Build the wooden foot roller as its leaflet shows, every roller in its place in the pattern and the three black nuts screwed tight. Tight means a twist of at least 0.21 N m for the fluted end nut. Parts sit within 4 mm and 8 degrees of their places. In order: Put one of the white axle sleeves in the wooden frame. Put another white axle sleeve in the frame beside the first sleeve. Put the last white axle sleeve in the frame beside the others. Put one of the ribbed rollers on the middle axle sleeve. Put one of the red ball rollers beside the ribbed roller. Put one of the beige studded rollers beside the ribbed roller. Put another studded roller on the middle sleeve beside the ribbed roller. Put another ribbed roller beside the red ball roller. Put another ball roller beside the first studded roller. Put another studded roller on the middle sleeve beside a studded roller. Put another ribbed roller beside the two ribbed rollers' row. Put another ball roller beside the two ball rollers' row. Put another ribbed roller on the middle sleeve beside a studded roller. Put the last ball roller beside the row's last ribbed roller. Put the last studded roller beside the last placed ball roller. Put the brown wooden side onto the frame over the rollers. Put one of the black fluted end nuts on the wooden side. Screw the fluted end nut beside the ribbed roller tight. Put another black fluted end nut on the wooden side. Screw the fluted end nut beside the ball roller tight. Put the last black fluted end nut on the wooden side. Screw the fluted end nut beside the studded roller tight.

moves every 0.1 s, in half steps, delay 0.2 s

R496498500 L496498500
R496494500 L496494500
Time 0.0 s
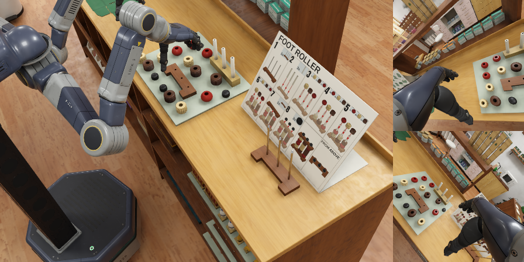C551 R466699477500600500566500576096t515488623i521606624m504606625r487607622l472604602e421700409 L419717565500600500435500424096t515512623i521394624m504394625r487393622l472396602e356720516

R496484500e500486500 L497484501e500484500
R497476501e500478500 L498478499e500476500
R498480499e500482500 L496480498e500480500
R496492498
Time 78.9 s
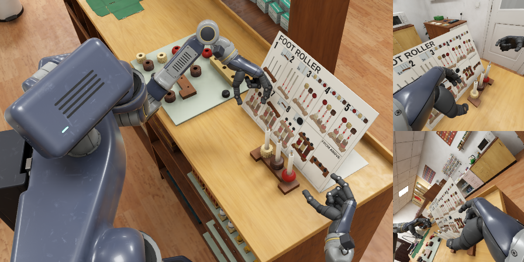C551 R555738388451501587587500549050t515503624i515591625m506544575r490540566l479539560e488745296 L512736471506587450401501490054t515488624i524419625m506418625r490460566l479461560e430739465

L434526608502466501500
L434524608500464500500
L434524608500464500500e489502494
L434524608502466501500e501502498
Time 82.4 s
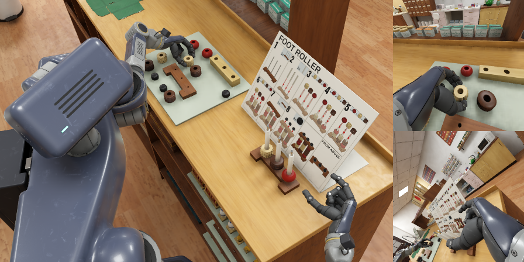C551 R556738388451501587587500549050t515503624i515591625m506544575r490540566l479539560e488745296 L464773557544586475451500413036t515478624i524427625m506427625r490460566l479461560e426733471

L499494497t503467488m500515495r500500497l501499497
L496478498i498518496m500517495r500500497l501499498
L498456495502502501500t503470490i498517496m500516495l500500498
L510436478502512501500t503473491i498516496m500515495r500500497l500500498
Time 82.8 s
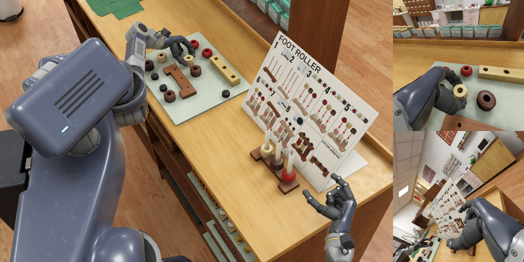C551 R556738388451501587587500549050t515503624i515591625m506544575r490540566l479539560e488745296 L464772557544586475451500413034t515475624i524427625m506426625r490460562l479460556e425733471

L527428455500522500500t502476493i498514497m499513496l500500498
L546440427500536500500t502479494i499512498m499511497r500499497l500499498
L563460405500546500500t502481495i499511498m500510497l500499498e507512488
L568470396500550500500t502483496i499510499m500509498r500499498l500499498e509514487
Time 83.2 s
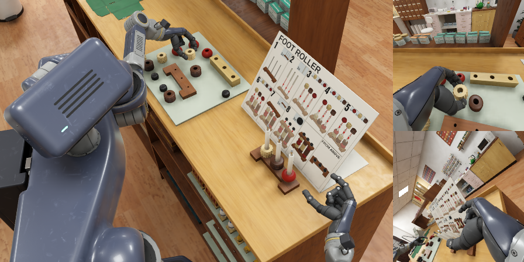C551 R556738388451500587587500549050t515503624i515591625m506544575r490540566l479539560e488745296 L472757545537587468434500425035t515476624i524427625m506426625r490459558l478459553e426734470

L569470394498552499500t502484496i498509498m500508498r500499498e516512491
L569470394498552499500l500499499e523508496
L570470392498552499500r500499499
L572468393498552499500t501482495r499498499
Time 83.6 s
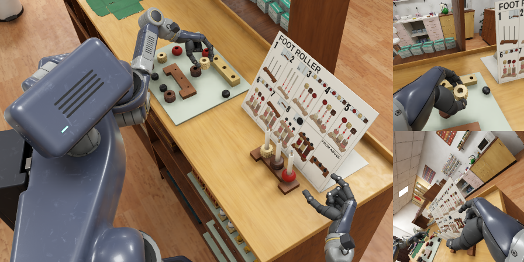C551 R556738388451501587587500549050t515503624i515591625m506544575r490540566l479539560e488745296 L486751522522587456411500455035t515477624i523427625m506427625r490458556l478458551e429737467

L572470393498552499500t501479495i499511498m500509497
L570470392498552499500t501478494m500510497
L570470392500552500500t502478494i499512498e529490514
L570468392500552500500e515476526
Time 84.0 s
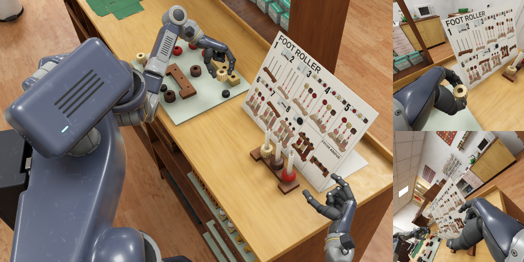C551 R556738388451501587587500549050t515503624i515591625m506544575r490540566l479539560e488745296 L500746502506587451401500487035t515476624i524427625m506427625r490457556l478458551e436737467

L570468392498550499500t502479494e516466534
L570468392498550499500e536464531
L571470391498550499500t502480495i499510498e553460529
L569470390498550499500e564456524
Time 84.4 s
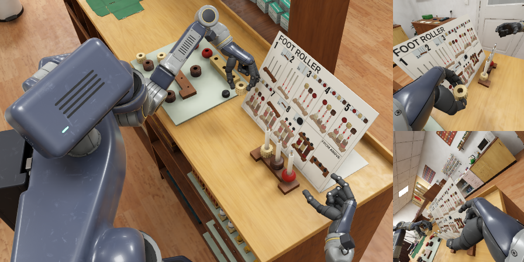C551 R555738388451501587587500549050t515503624i515591625m506544575r490540566l479539560e488745296 L515739479487587453403499526035t515476624i524427625m506427625r490457556l478458551e441731474

L568470391498550499500t502481495m500509497e581458514
L569468390498548499500e599458502
L568470391500548500500t502482496e606456489
L562472399500544500500i498509498m500508498
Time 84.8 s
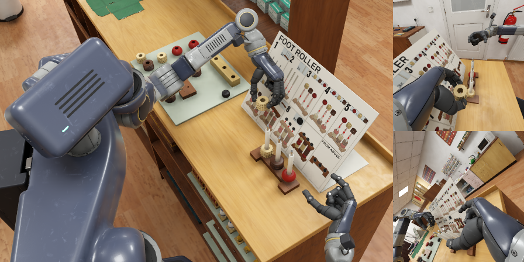C551 R556738388451500587587500549050t515503624i515591625m506544575r490540566l479539560e488745296 L531732453468587462423499564035t515477624i524427625m506427625r490457556l478458551e458722477

L552478412498538499500
L535494439499526497500
L518512467501514498500
L504512489500506500500
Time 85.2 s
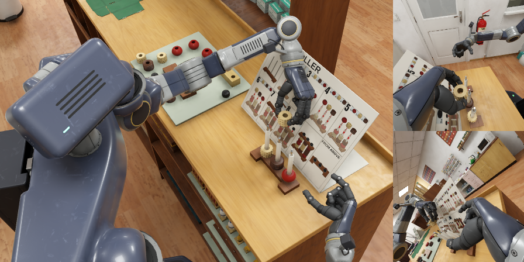C551 R556738388451500587587500549050t515503624i515591625m506544575r490540566l479539560e488745296 L542730437459587471441499581035t515477624i523427625m506427625r490457556l478458551e477714472

L499504497
hold
hold
hold
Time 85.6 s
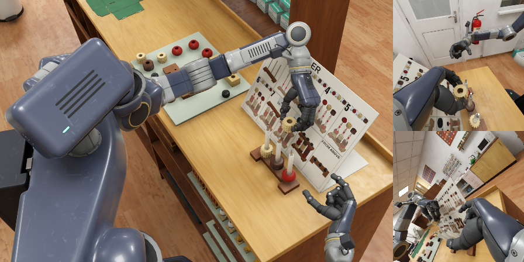C551 R556738388451500587587500549050t515503624i515591625m506544575r490540566l479539560e488745296 L542731437458586472443499582035t515477624i523427625m506427625r490457556l478458551e479714471

hold
L496500500
hold
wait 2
L483500489
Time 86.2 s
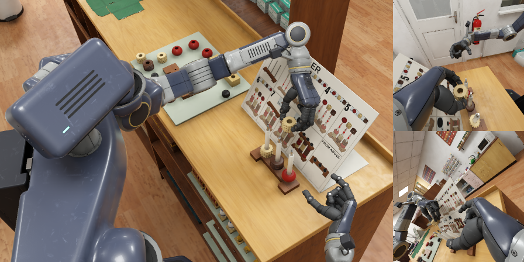C551 R556738388451500587587500549050t515503624i515591625m506544575r490540566l479539560e488745296 L542732437459586471442499582035t515477624i523427625m506427625r490457556l478458551e479714471

L470502479
L468512476
L470524479
L482536488e480522498
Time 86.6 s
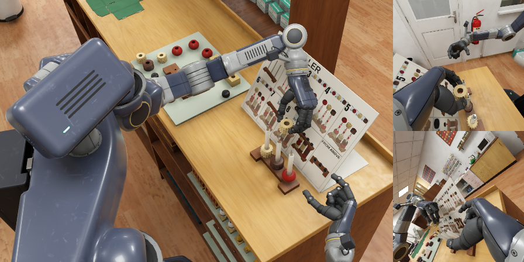C551 R556738388451500587587500549050t515503624i515591625m506544575r490540566l479539560e488745296 L538732434459587472443499582035t515477624i523427625m506427625r490457556l478458551e475718471

L494542494
L498540499
L498540499
L498550499t501482496
